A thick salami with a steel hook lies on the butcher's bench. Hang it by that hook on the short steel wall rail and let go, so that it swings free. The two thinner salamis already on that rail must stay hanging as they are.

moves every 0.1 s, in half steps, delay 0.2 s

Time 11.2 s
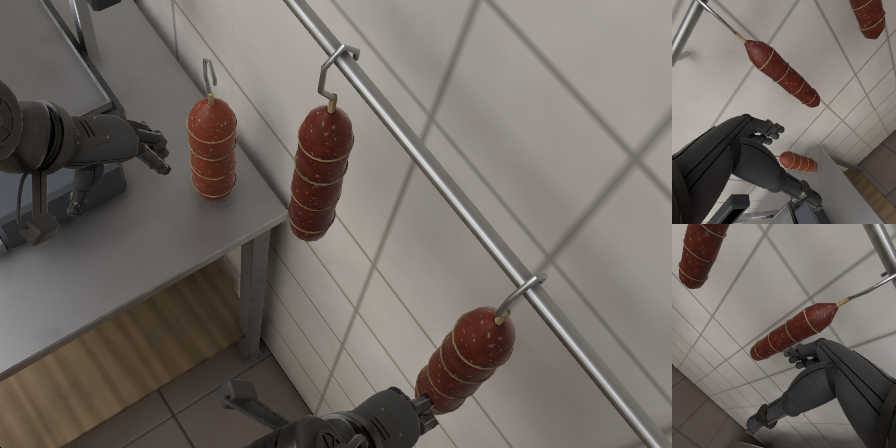C564 R523688288500600501583499556080t513490603i518589604m503590605r489590602e497615201 L461690352500600501418501443080t513510603i518411604m503411605r489410602e403610282

hold
R500502500 L500502500
R500510500e500512500 L500510500e500512500
R500522500e500524500 L499522498e499524498
R499534498e499536498 L499534498e499536498
R499542498e500540500 L500540500e500542500
R500550500e501544502 L500550500e502544504
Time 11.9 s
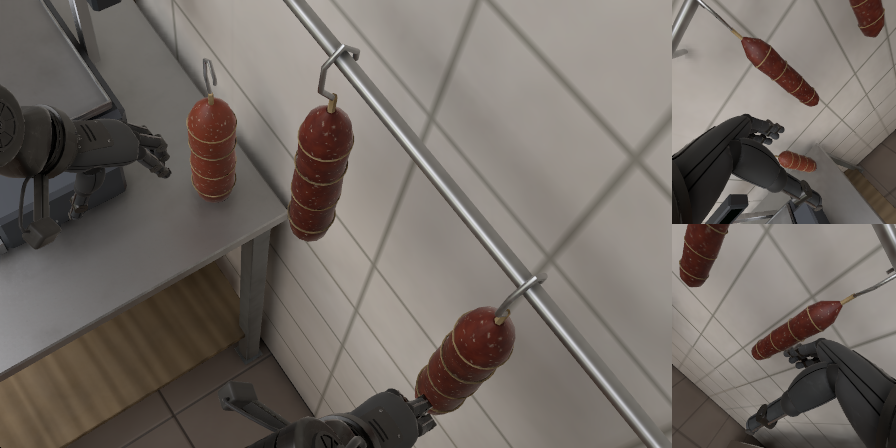C564 R523691289500600501583499556080t513490603i518589604m503590605r489590602e497617201 L461693352500600501418501443080t513510603i518411604m503411605r489410602e403613282

R500550500e502544504 L500552500e502542504
R500546500e501542502 L500546500e501542502
R499542498e500542500 L498540501e500542500
R499538498e500540500 L499538498e499540498
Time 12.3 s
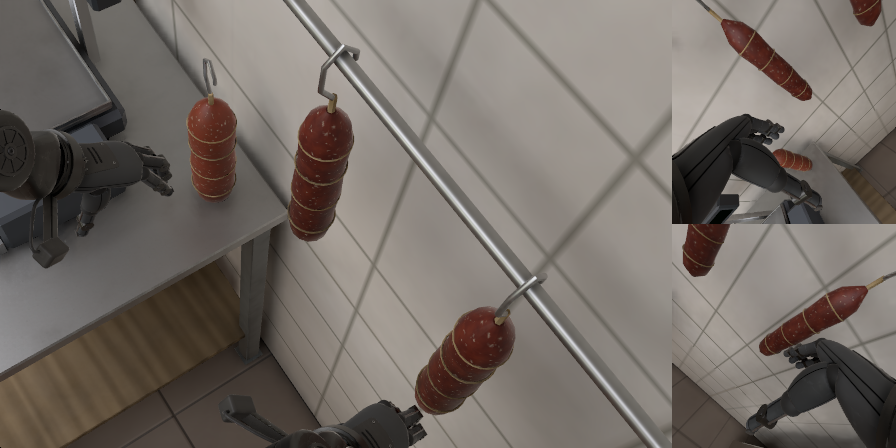C564 R523701289500600501583499556080t513490603i518589604m503590605r489590602e497627201 L461703352500600500418501443080t513510603i518411604m503411605r489410602e403622282

R499540498e500540500 L499540498e500540500
R500538500e500540500 L500540500e500540500
R500540500e500542500 L500540500e500542500
R500542500e500542500 L500540500e500542500
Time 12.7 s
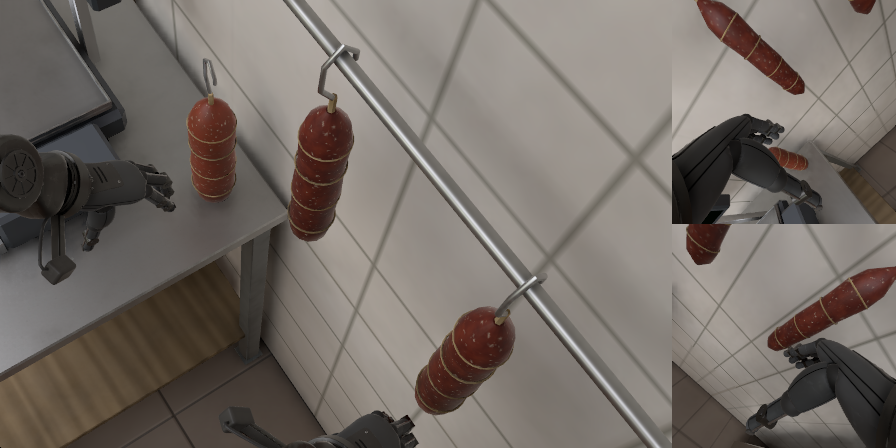C564 R523710288500600501583499556080t513490603i518589604m503590605r489590602e497635201 L461712351500600501418501443080t513510603i518411604m503411605r489410602e403631282

R500542500e500542500 L499542498e500542500
R500540500e500542500 L499542498e500542500
R500538500e499540498 L500538500e500542500
R499540498e499540498 L500538500e500540500
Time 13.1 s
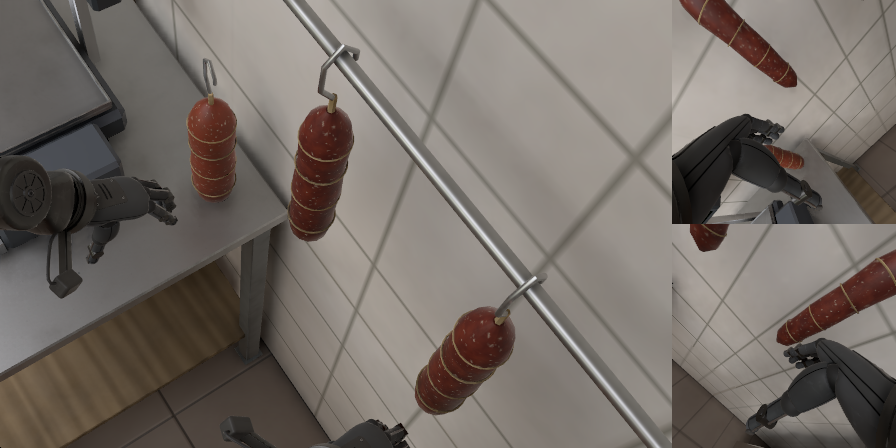C564 R523720288500600501583499556080t513490603i518589604m503590605r489590602e497645202 L461722352500600501418501443080t513510603i518411604m503411605r489410602e403640282

R499540498e500540500 L500540500e500540500
R500538500e500540500 L500540500e500540500
R500536500e500540500 L498538501e499540498
R500536500e499540498 L499534498e498540496
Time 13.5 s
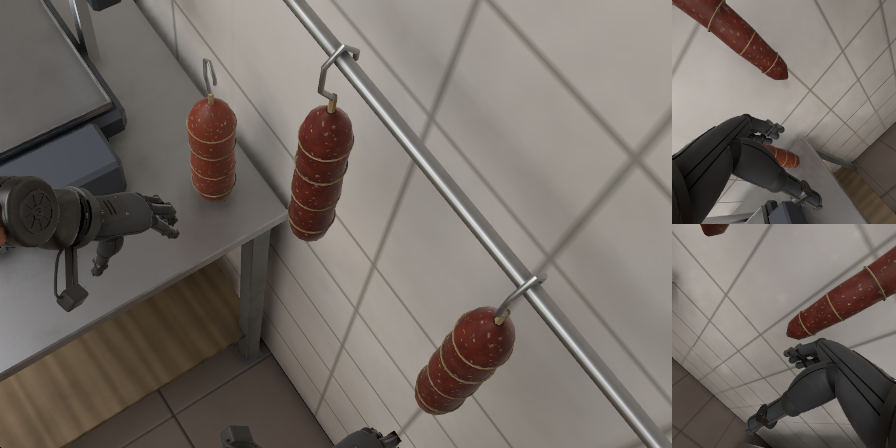C564 R523728288500600501583499556080t513490603i518589604m503590605r489590602e497654201 L461731352500600501418501443080t513510603i518411604m503411605r489410602e403649282

R499528498e498540496 L499528498e498540494
R499518498e498526496 L500518500e498526496
hold
hold
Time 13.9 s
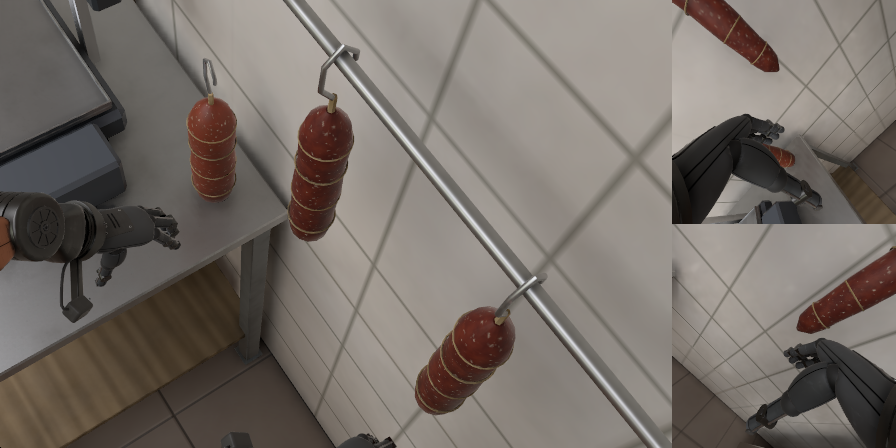C564 R523736288500600501583499556080t513490603i518589604m503590605r489590602e497662201 L461738352500600501418501443080t513510603i518411604m503411605r489410602e403657282

R500500500
hold
hold
L503504507498490496500
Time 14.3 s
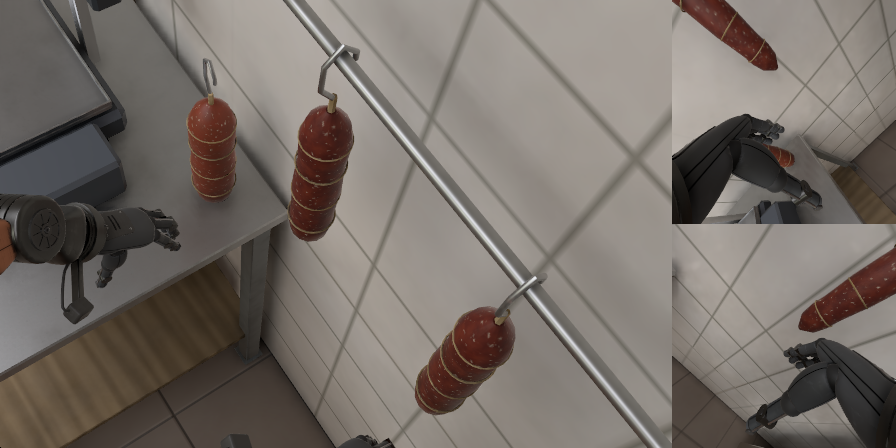C564 R523737288500600501583499556080t513490603i518589604m503590605r489590602e497663201 L461739352500600501418501443080t513510603i518411604m503411605r489410602e403659282

L508508518497480493500
L511510526496474491500
L510512528495470489500
L510514530496468486500
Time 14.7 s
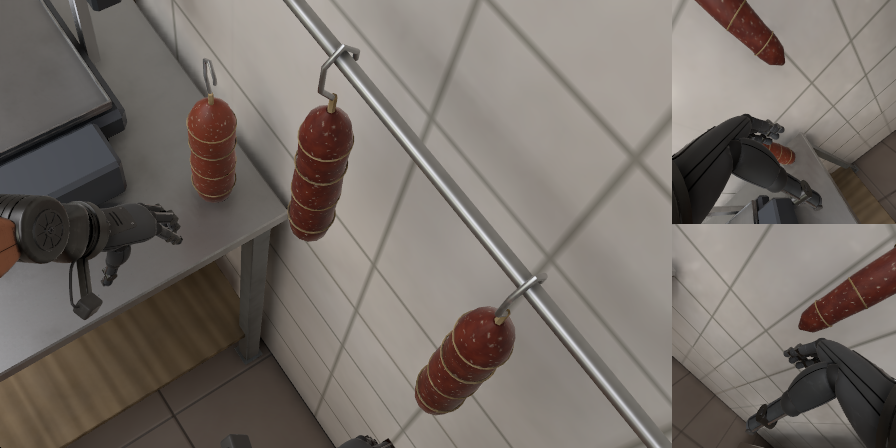C564 R523737288500600501583499556080t513490603i518589604m503590605r489590602e497663201 L462740354504600499423502436080t513510603i518411604m503411605r489410602e403659283

L509516533498466486500
L509516533500464485500
L509518533499464483500
L509518533502464484500
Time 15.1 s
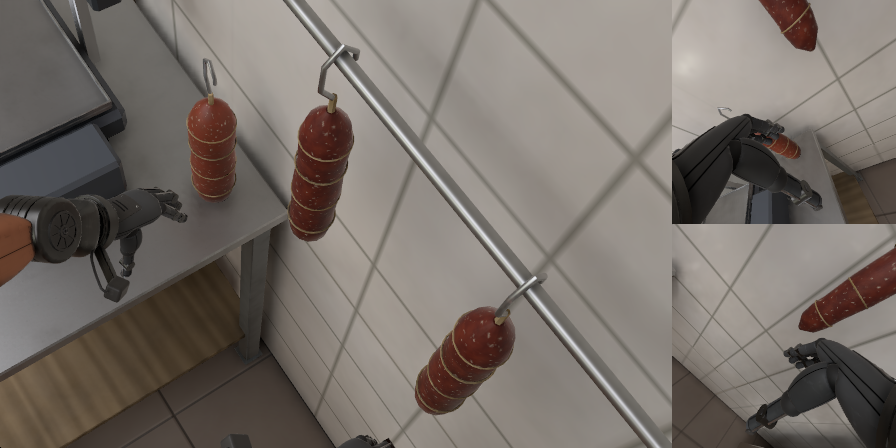C564 R523737288500600501583499556080t513490603i518589604m503590605r489590602e497663201 L465743361515599499442507419080t513510603i518411604m503411605r489410602e406661286

L508518534504464483500
L507518532506466482500
L502518532508466482500
L503520529508468482500
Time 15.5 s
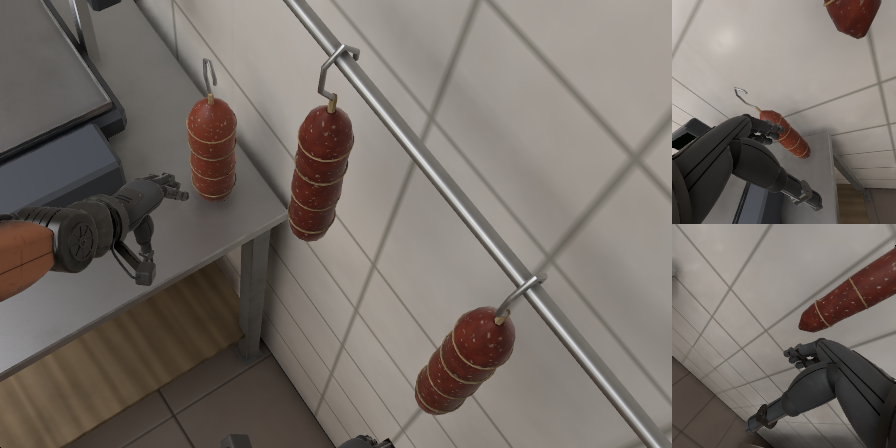C564 R523737288500600501583499556080t513490603i518589604m503590605r489590602e497663201 L467747369527596506467514407080t513510603i518411604m503411605r489410602e411663290

L503520529509468481500
L502520530511468480500
L501520528511468480500
L501520528510470478500
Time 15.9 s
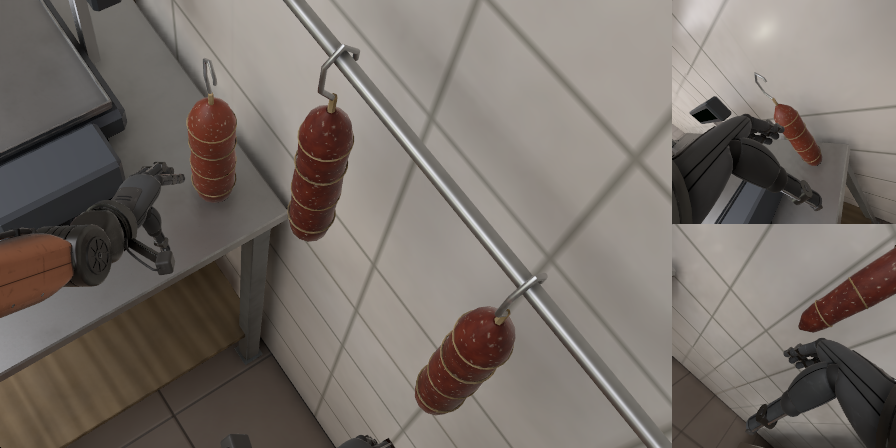C564 R523737288500600501583499556080t513490603i518589604m503590605r489590602e497663201 L469752377538590521497524403080t513510603i518411604m503411605r489410602e417667295

L501520528512472478500
L496520528514472477500
L497520525515472474500
L496522526515474474500
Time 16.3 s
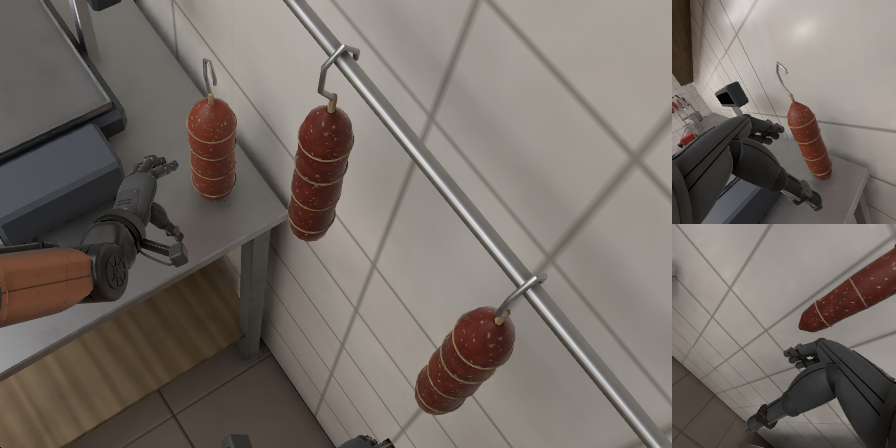C564 R523737288500600501583499556080t513490603i518589604m503590605r489590602e497663201 L469755383546582536519530407080t513510603i518411604m503411605r489410602e420670299

L495522524515476474500
L494520522515478474500
L496520521516478472500
L494520522516478470500
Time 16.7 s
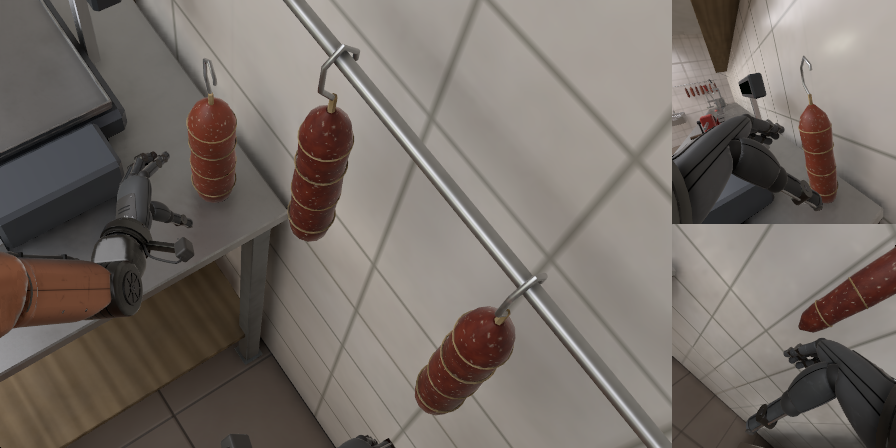C564 R523737288500600501583499556080t513490603i518589604m503590605r489590602e497663201 L468760389552567553543534416080t513510603i518411604m503411605r489410602e424678306

L493518520516480470500
L492518518516482470500
L496518517515484468500
L494516518515484468500
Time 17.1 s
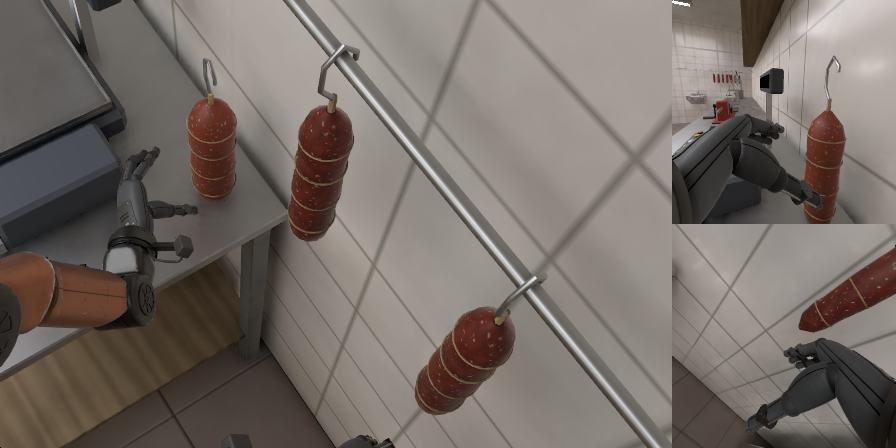C564 R523737288500600501583499556080t513490603i518589604m503590605r489590602e497663201 L467763394555548568562531428080t513510603i518411604m503411605r489410602e428687312

L495514515515486468500
L495514513514488466500
L496512512511488465500
L498510512510490468500
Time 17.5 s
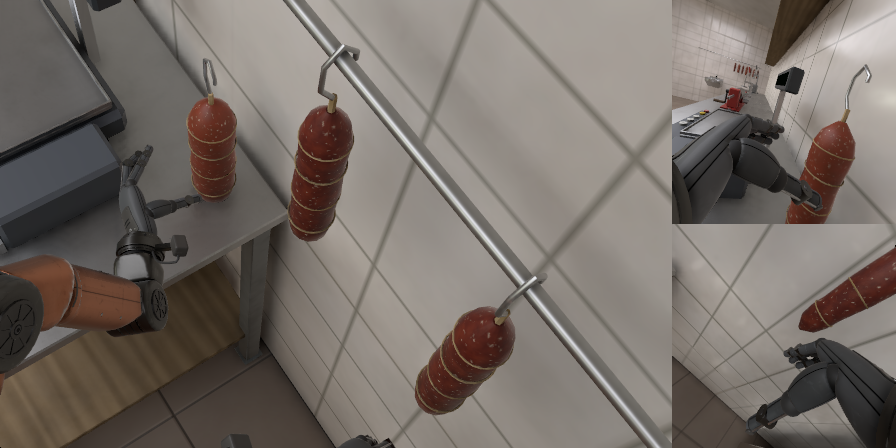C564 R523737288500600501583499556080t513490603i518589604m503590605r489590602e497663201 L466766398556526579576521439080t513510603i518411604m503411605r489410602e430697317

L501508508511492469500
L503504507508494473500
L502502506506496478500
L501500502504498488500
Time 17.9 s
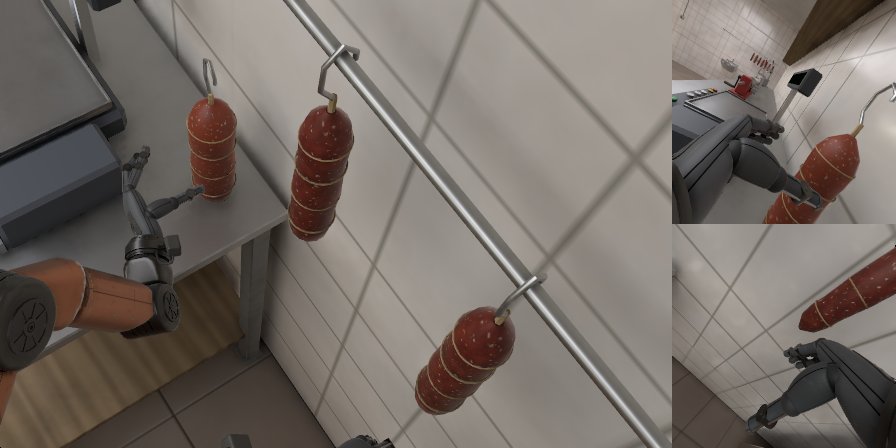C564 R523737288500600501583499556080t513490603i518589604m503590605r489590602e497663201 L466768400554506584584506446080t513510603i518411604m503411605r489410602e431705320

hold
hold
hold
L514498518
L530496540
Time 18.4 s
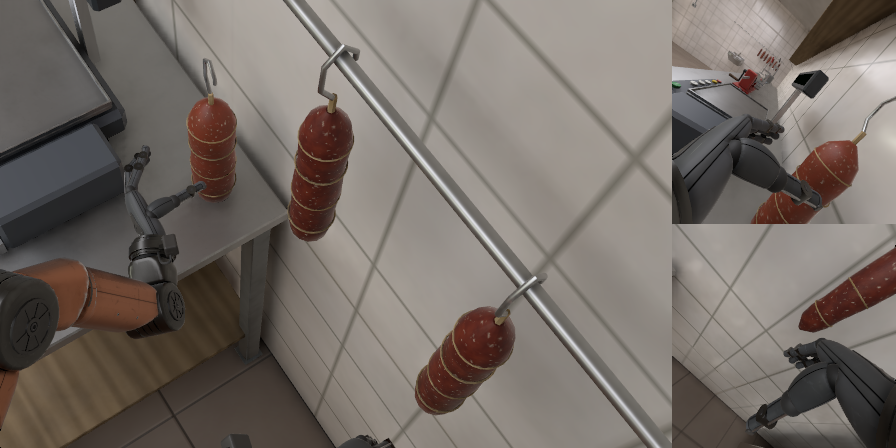C564 R523737288500600501583499556080t513490603i518589604m503590605r489590602e497663201 L466767401553500585585500447080t513510603i518411604m503411605r489410602e431708321

L538496554
L540496559
L537496558
L532498552
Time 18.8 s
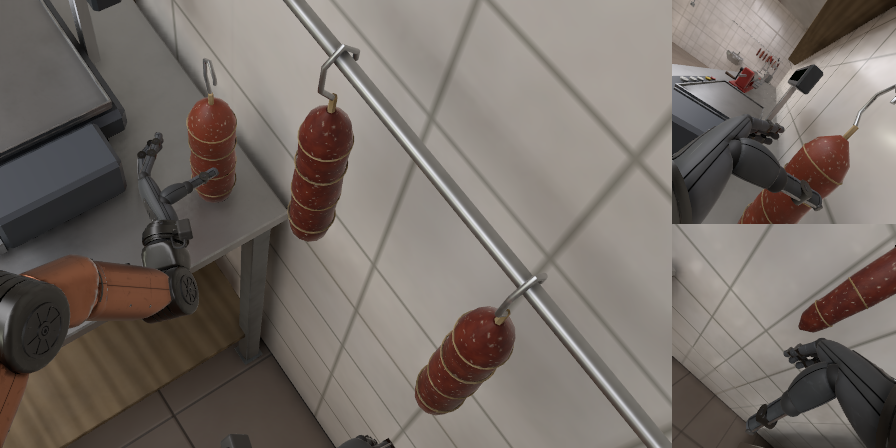C564 R523737288500600501583499556080t513490603i518589604m503590605r489590602e497663201 L471767408553500585585500447080t513510603i518411604m503411605r489410602e434712322

L526498541
L519498531t500495501i500505501m500506500r500506500
L512498519t500489501i500512501m500512500r500512500
L506500508t500487501i500513501m500512500r500512500
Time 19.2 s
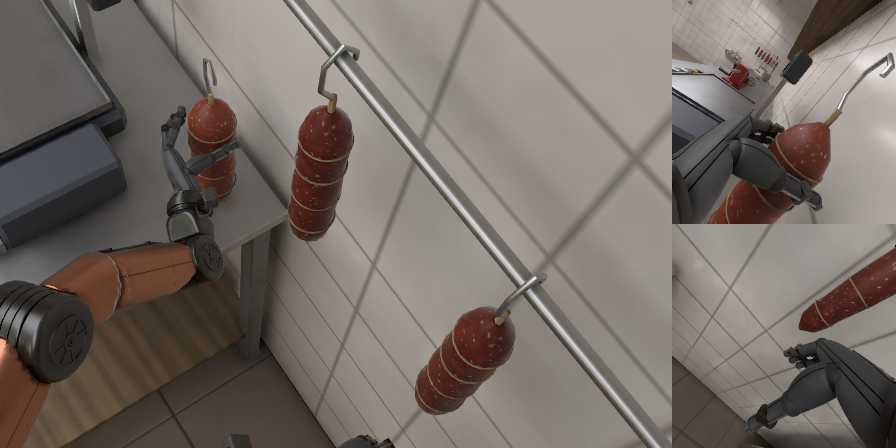C564 R523737288500600501583499556080t513490603i518589604m503590605r489590602e497663201 L478767420553500585585500447080t513510603i518411604m503411605r489410602e439721322

Lt500493500i500505500m500502500r500506500
Lt500494501i500501501r500501500
Lt500483502i499507502m500500501
Lt501472500i499515502m500506500r500504500
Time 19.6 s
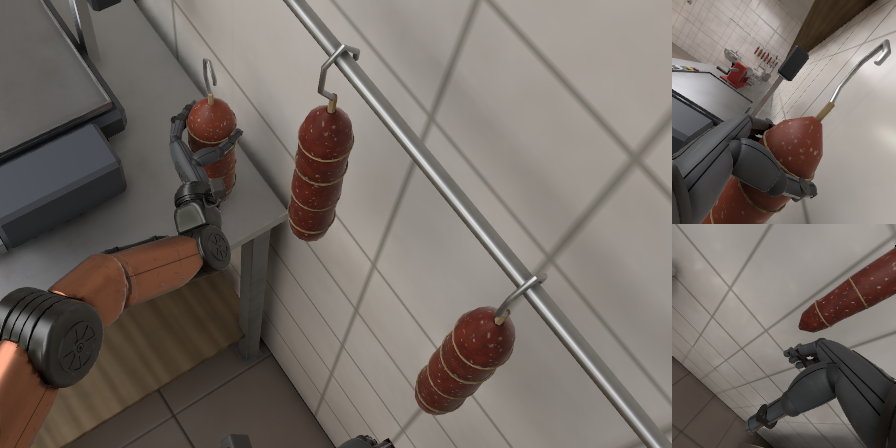C564 R523737288500600501583499556080t513490603i518589604m503590605r489590602e497663201 L480767422553500585585500447067t513500604i518421605m503421605r490422602e440725322

Li499517501
Lt501474497i500520500m500507499r500506500
L500496500
L499482498500502500500t500473498m500505500
L500464494500506500500i500515501r500506500
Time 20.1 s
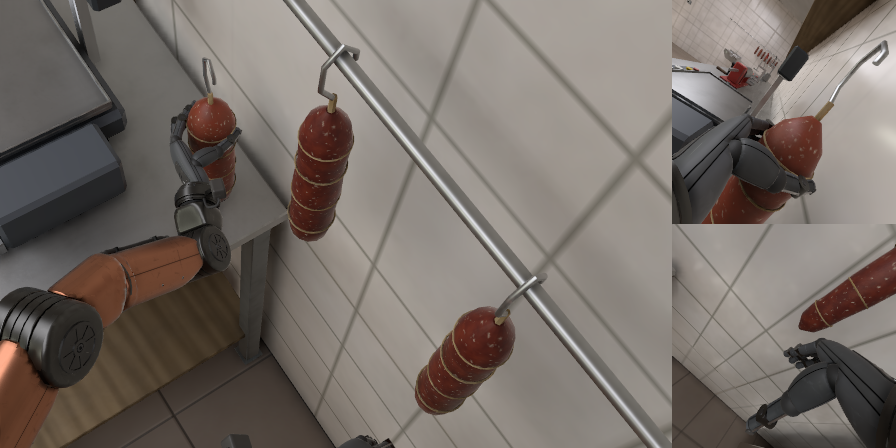C564 R523737288500600501583499556080t513490603i518589604m503590605r489590602e497663201 L480767422553500585585500447062t513498605i518422606m503423605r489422602e440725322

L500442485500512500500
L503428471500516500500t505473499
L506422456502520499500
L508420442500524500500t507473499
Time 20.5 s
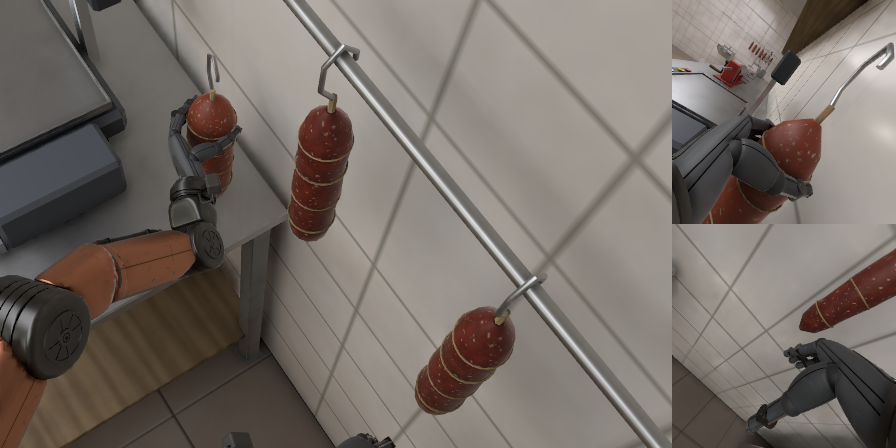C564 R523737289500600501583500556080t513490603i518589604m503590605r489590602e497663201 L481757419560501580580500440062t509498605i517422606m503423606r489422602e436712321

L508422432500526500500
L507422423500528500500
L507426417500528500500
L507430413500526500500
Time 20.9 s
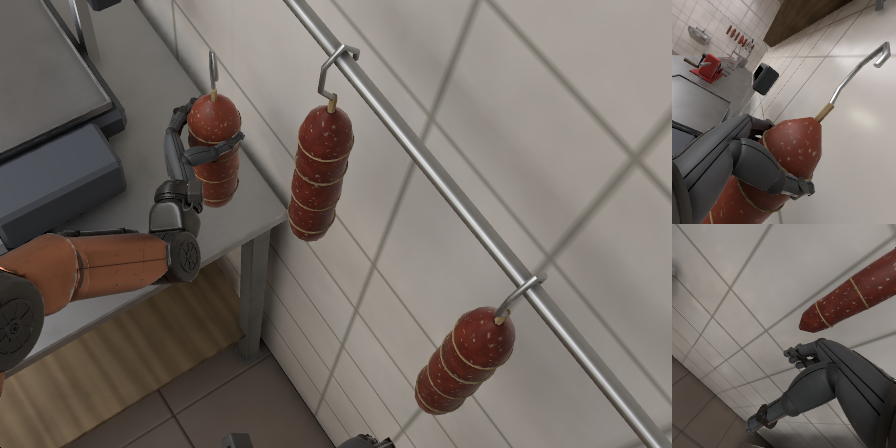C564 R523737289500600501583500556080t513490603i518589604m503590605r489590602e497663201 L483743407572500569569500428062t512498605i517422606m503423606r489422602e430697317

L508434410500526500500
L510436409500528500500
L509440407500530500500
L511442407500530500500
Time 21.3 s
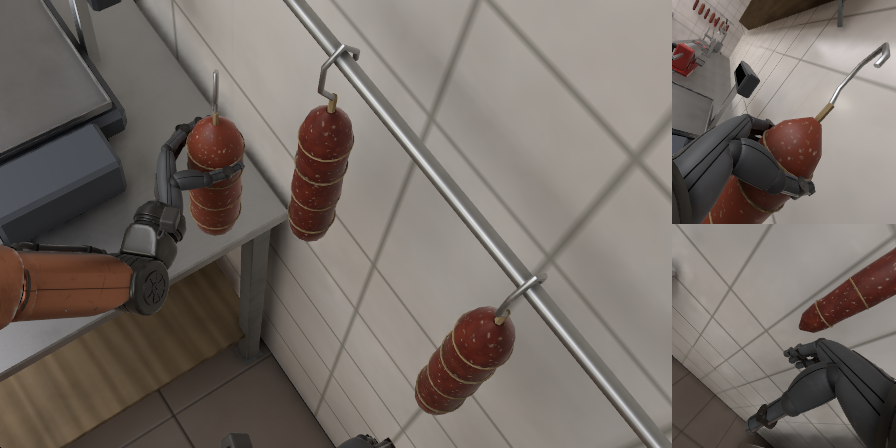C564 R523737289500600501583500556080t513490603i518589604m503590605r489590602e497663201 L485729388584500554554500416062t512498605i517422606m503423606r489422602e421680308

L514444408500530500500
L515446407500530500500
L517448406502530499500
L522450406500532500500
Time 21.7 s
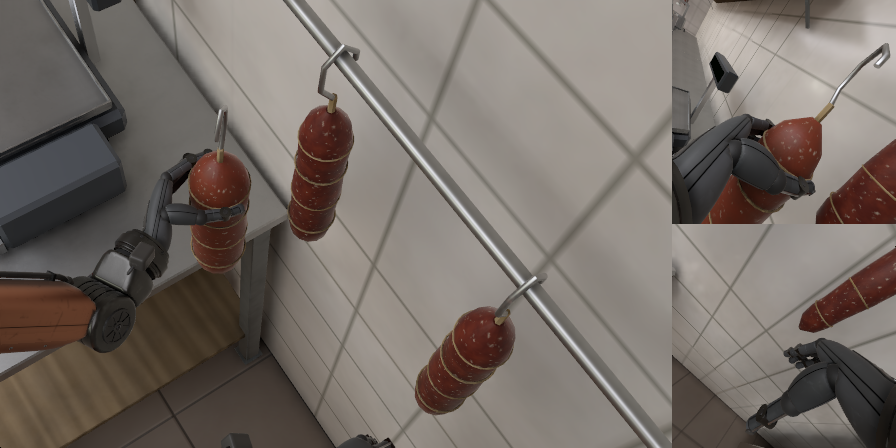C564 R523737289500600501583500556080t513490603i518589604m503590605r489590602e497663201 L488717364595501531531500405062t512498605i517422606m503423606r489422602e410665293

L530450410500534500500
L537450411500536500500
L545454416500536500500
L553456419500536500500
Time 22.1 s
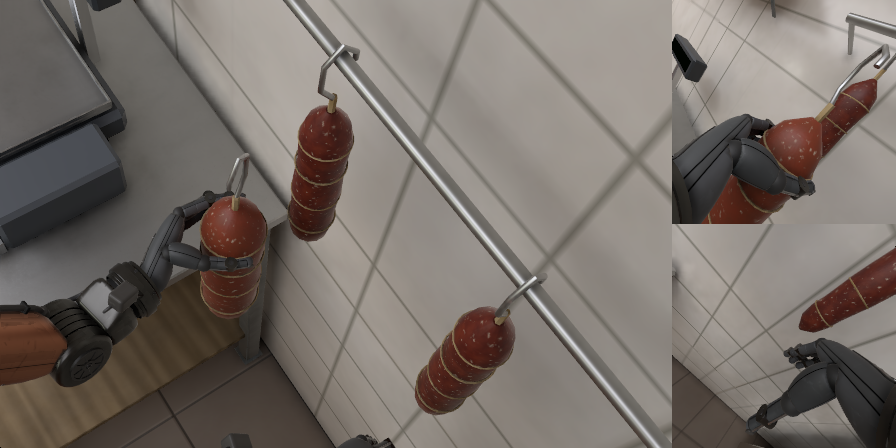C564 R523737289500600501583499556080t513490603i518589604m503590605r489590602e497663201 L493708346599500510510500401062t512498605i517422606m503423606r489422602e406660284

L560458430500534500500
L565460438500532500500
L564466450500528500500
L559472460500524500500
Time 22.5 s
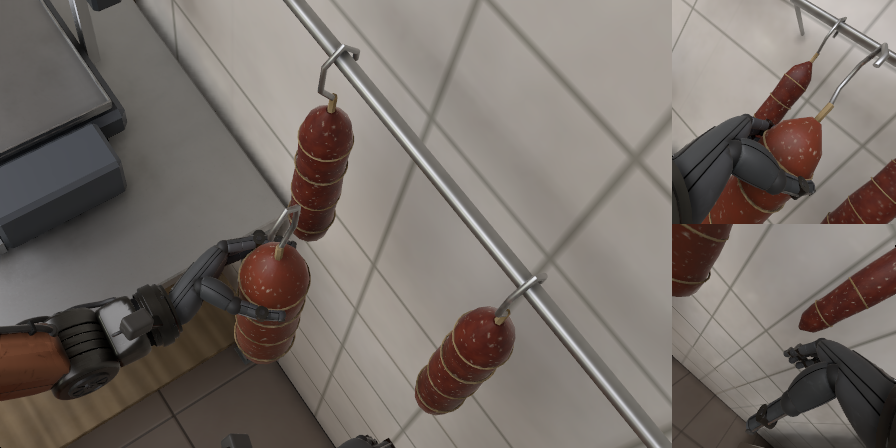C564 R523737288500600501583499556080t513490603i518589604m503590605r489590602e497663201 L505699329599500484484499401062t512498605i517422606m503423606r489422602e404657278

L549476471500518500500
L539480479502514499500
L521488489
L507494495500502500500
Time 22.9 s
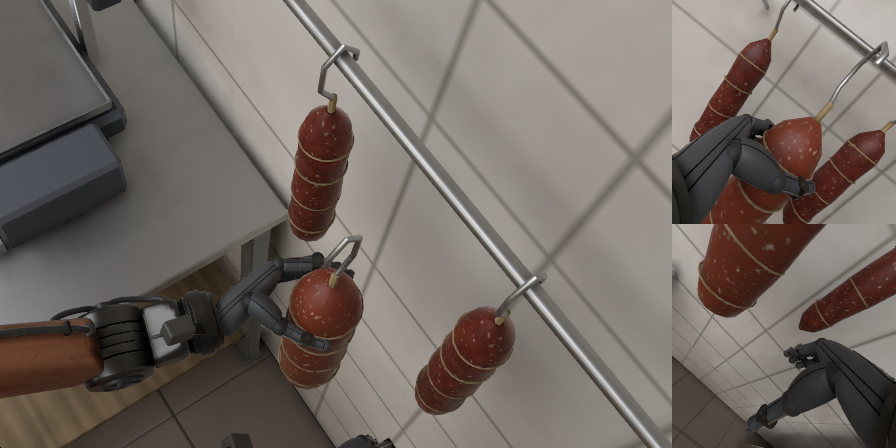C564 R523737289500600501583499556080t513490603i518589604m503590605r489590602e497663201 L517694321595500468468499405062t512498605i517422606m503423606r489422602e407658280

hold
hold
hold
hold
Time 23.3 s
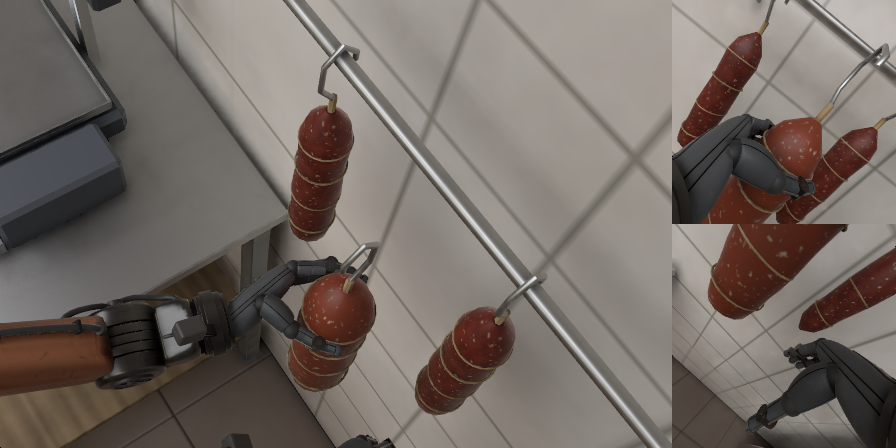C564 R523737288500600501583499556080t513490603i518589604m503590605r489590602e497663201 L519693319594500466466500406062t512498605i517422606m503423606r489422602e408658282

hold
L497494499
hold
hold
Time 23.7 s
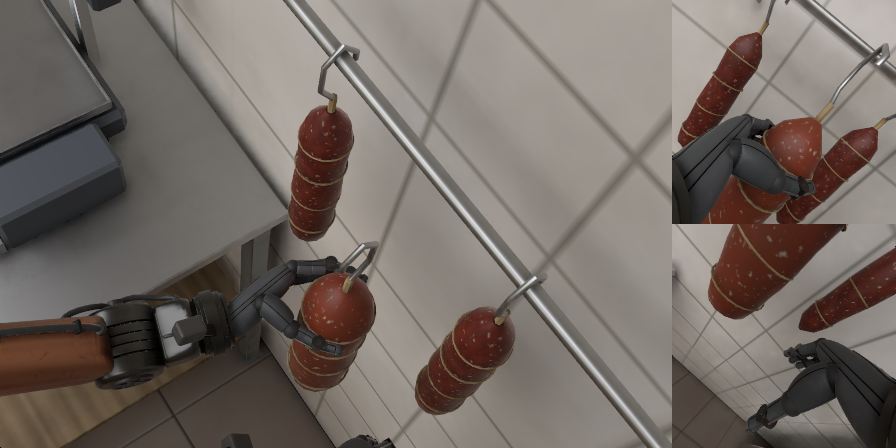C564 R523737289500600501583499556080t513490603i518589604m503590605r489590602e497663201 L519693320594500466466499406062t512498605i517422606m503423606r489422602e408658282

hold
L520496511
L540494524500498500500
L556496535500494500500
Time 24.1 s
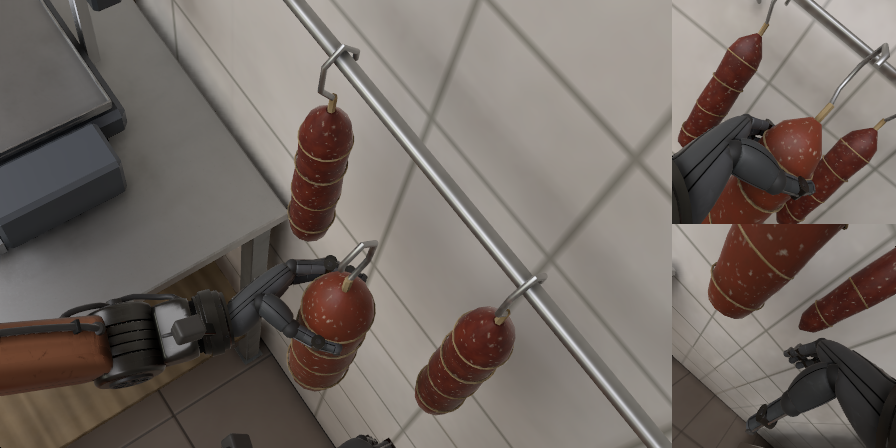C564 R523737288500600501583499556080t513490603i518589604m503590605r489590602e497663201 L520693321594500466466500406062t513498605i517422606m503423606r489423602e409659283

L562494539500494500500
L563490541502496499500
L560484540502496499500
L552472537
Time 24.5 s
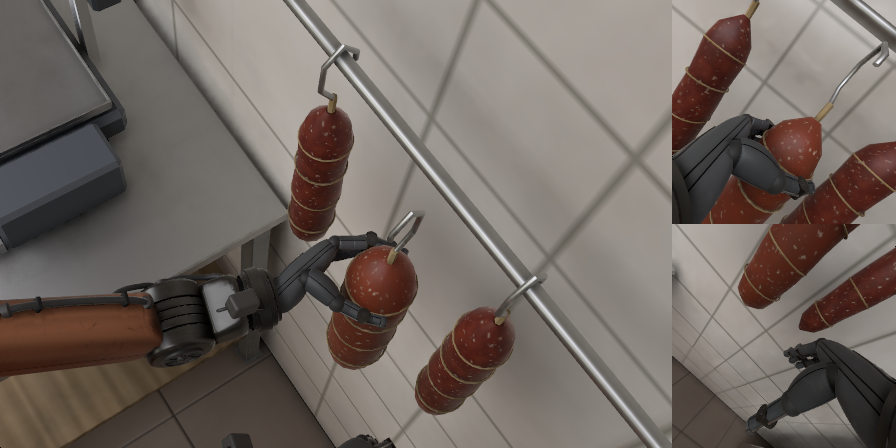C564 R523737289500600501583499556080t513490603i518589604m503590605r489590602e497663201 L532693328595500469469499405062t512498605i517422606m503423606r489422602e415662289

L545458529
L530448520
L518446512
L506446504
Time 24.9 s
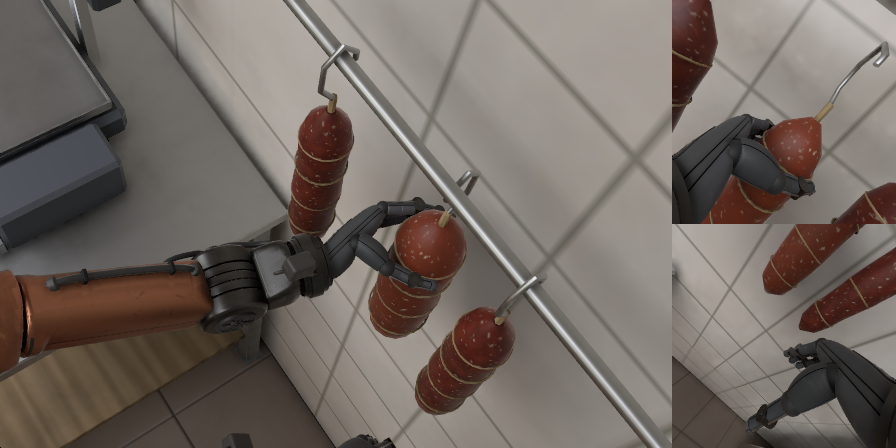C564 R523737289500600501583499556080t513490603i518589604m503590605r489590602e497663201 L543687336595500470470500405062t512498605i517422606m503423606r489422602e424667295

L497448497
L485452489
L474462480
L466478475
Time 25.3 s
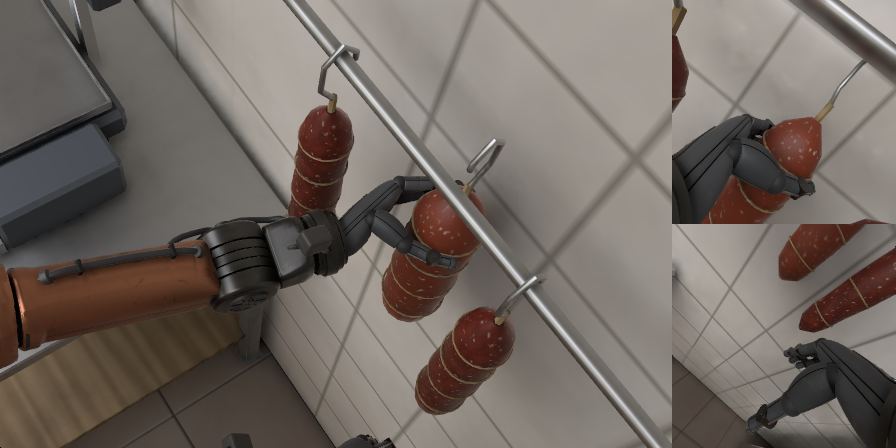C564 R523737289500600501583499556080t513490603i518589604m503590605r489590602e497663201 L544676337596500470470500404062t512498605i517422606m503423606r489422602e424667295

L461494475
L470516480
L481530486
L491534493
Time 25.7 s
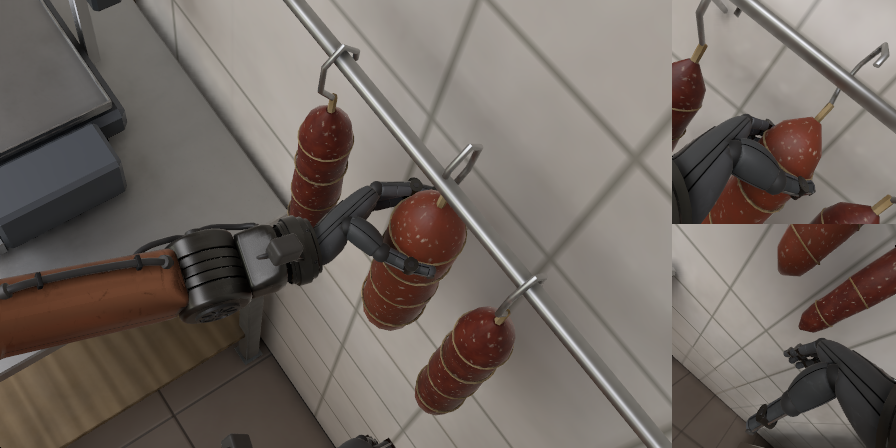C564 R523737288500600501583499556080t513490603i518589604m503590605r489590602e497663201 L537673332596500471471500404062t512498605i517422606m503423606r489422602e418663290

L497530497
L499524498
L499516498
L498508496501500502500
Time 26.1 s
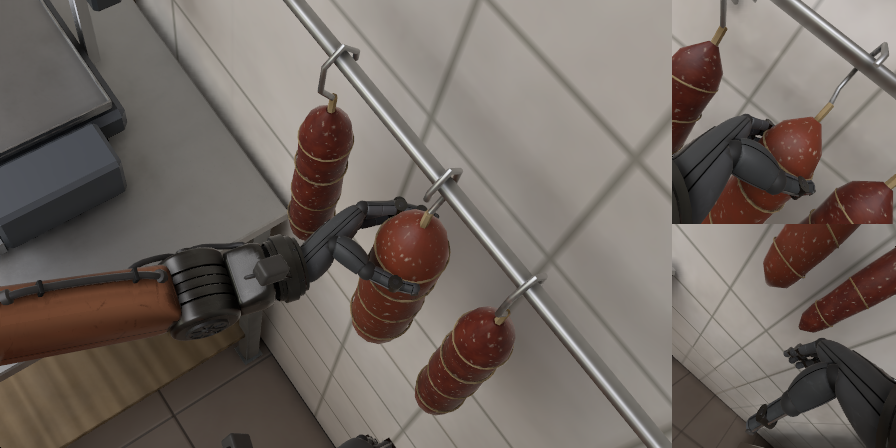C564 R523737289500600501583500556080t513490603i518589604m503590605r489590602e497663201 L535681331596500471471500404062t512498605i517422606m503423606r489422602e417663289

hold
Lt501473498i499516501r501506501
hold
L501504502t500480500i499512501m500503500r501504500
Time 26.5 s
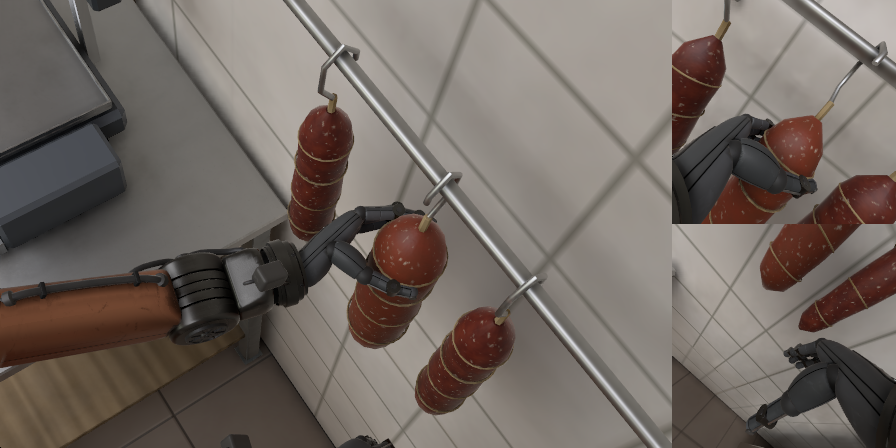C564 R523737288500600501583499556080t513490603i518589604m503590605r489590602e497663201 L535682330596500471471500404062t515498605i518422606m503423606r489423602e417663290

Lt500493500i500504500m500501500r500501500
L498504501t500501500i500499500m500499500r499499500
L496504502t500503500i500497500m500497500r499497500
Lt500504501i500497501m500495500r499495500
L496500502t498509499i500493499m500489500r500489500
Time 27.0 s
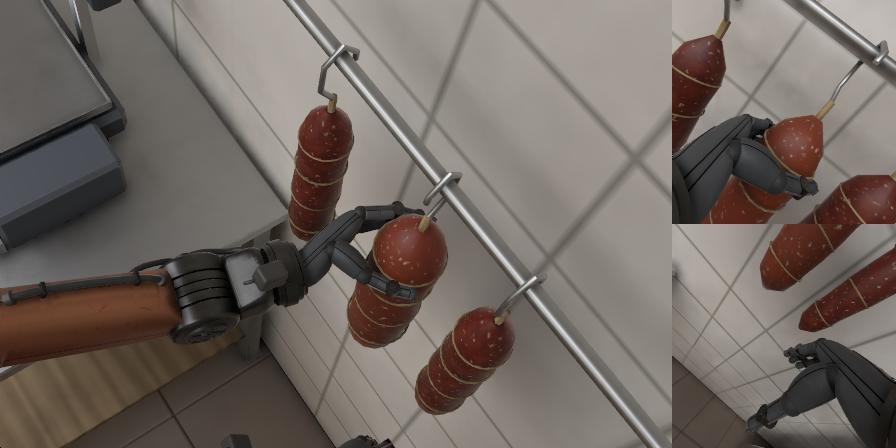C564 R523737288500600501583499556080t513490603i518589604m503590605r489590602e497663201 L535683331596500471471500404066t515500605i518420605m503422606r490422602e417663290

L494500500t498509498i500492498r500490500
L480500504t498506498
L462498507i500498499
L443498504
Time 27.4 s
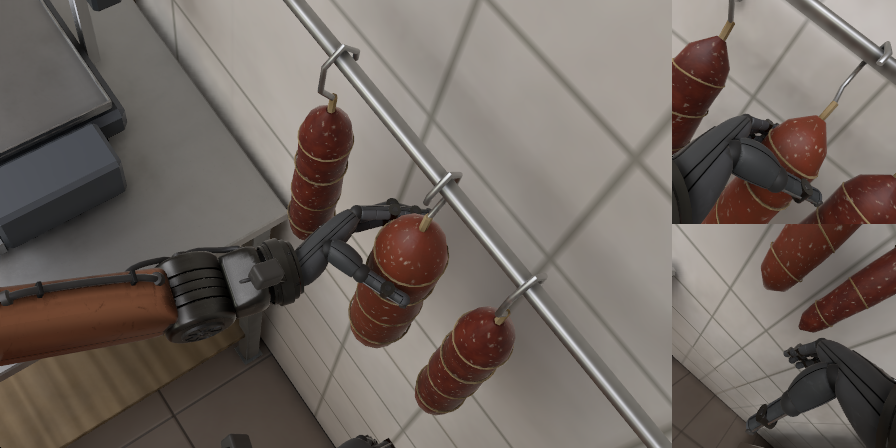C564 R523737288500600501583499556080t513490603i518589604m503590605r489590602e497663201 L534683331596501471471500404080t514509604i518411604m503412606r489411602e417663290

L430498494499500498500
L420498479
L414498466
L417498461
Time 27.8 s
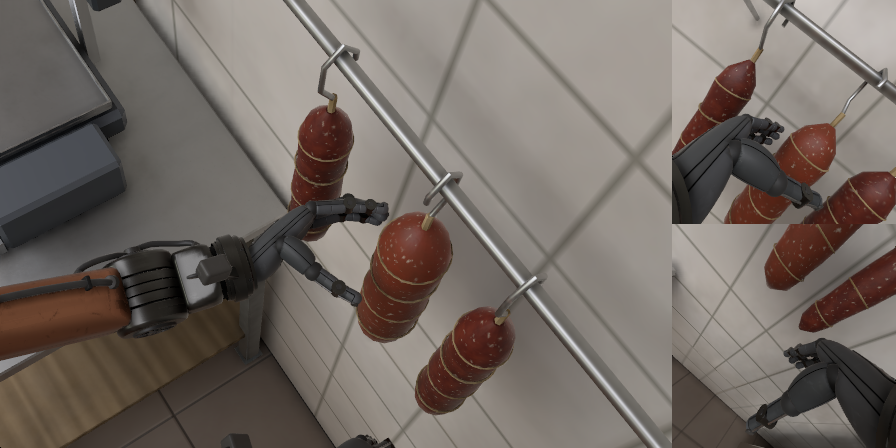C564 R523737289500600501583499556080t513490603i518589604m503590605r489590602e497663201 L519683330596500471471500404080t513511603i518411604m503411606r489410602e407658282

L422498463
L433500469
L449500476
L472500486
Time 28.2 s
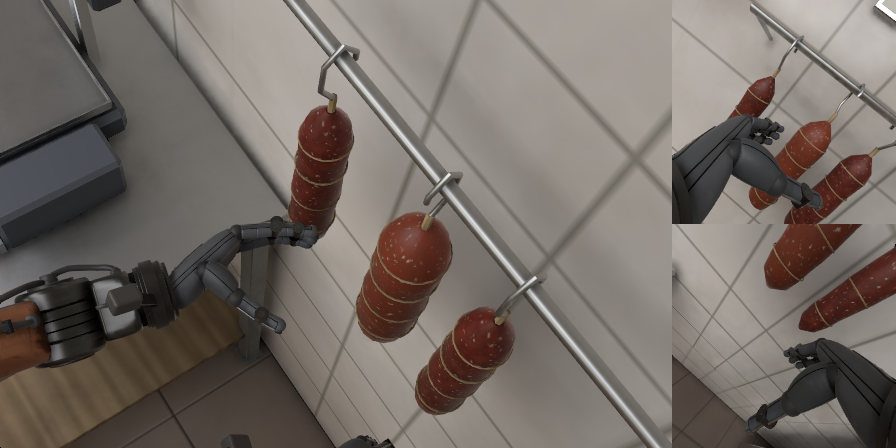C564 R523737288500600501583499556080t513490603i518589604m503590605r489590602e497663201 L503683323596500471471500404080t513511603i518411604m503411606r489410602e400654270

L491500495
L500500500
hold
hold
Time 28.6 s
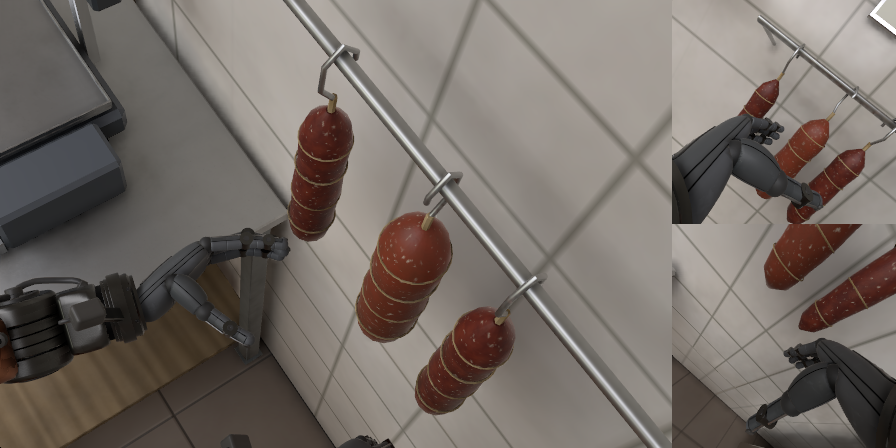C564 R523737288500600501583499556080t513490603i518589604m503590605r489590602e497663201 L498683321596500471471500404080t513511603i518411604m503411606r489410602e397653263

hold
hold
hold
hold
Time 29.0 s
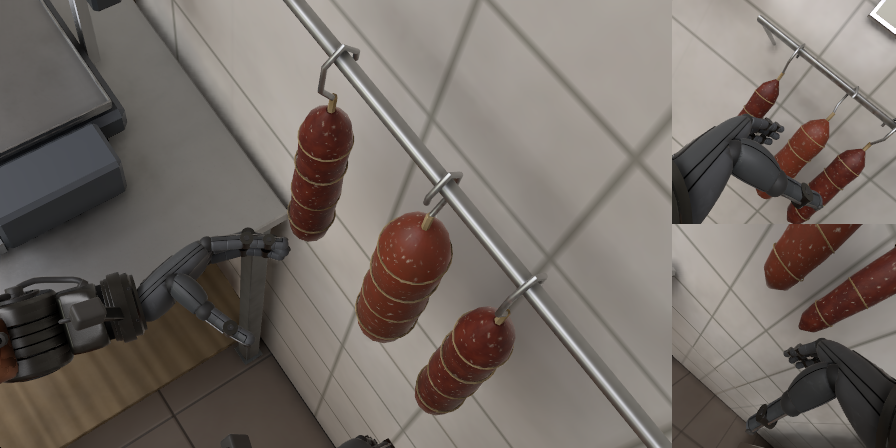C564 R523737288500600501583499556080t513490603i518589604m503590605r489590602e497663201 L498683321596500470470500404080t513511603i518411604m503411606r489410602e397653263

hold
hold
hold
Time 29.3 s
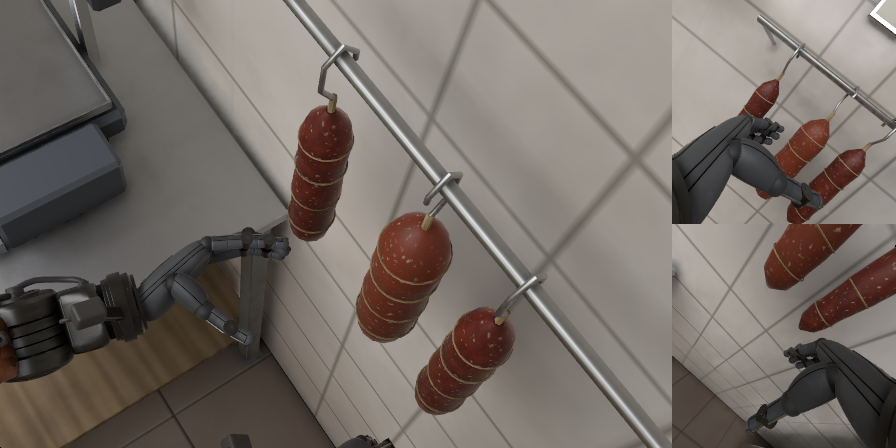C564 R523737288500600501583499556080t513490603i518589604m503590605r489590602e497663201 L498683321596500470470500404080t513511603i518411604m503411606r489410602e397653263

hold
hold
hold
hold
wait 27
done
